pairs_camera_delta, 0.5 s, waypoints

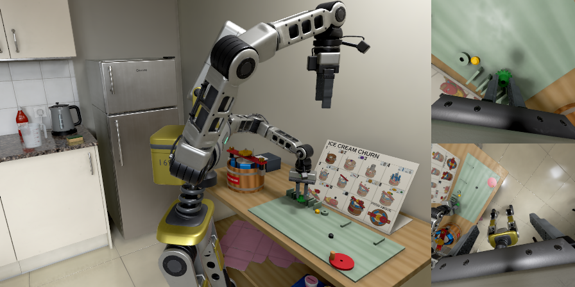R 286 -118 806, 2 95 30, -18 30 -94, 110. L 386 236 1356, 3 95 30, -90 -10 42, 21. Base. Camera 712, -2 -95 -30

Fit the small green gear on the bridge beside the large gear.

R: position x=+0 y=+0 z=+0 | L: position x=-96 y=-148 z=+68 rotation rx=+0.0 ry=-0.1 rz=+0.2 grip=-21 | base forward=+0 left=+0 turn_left=+0.0
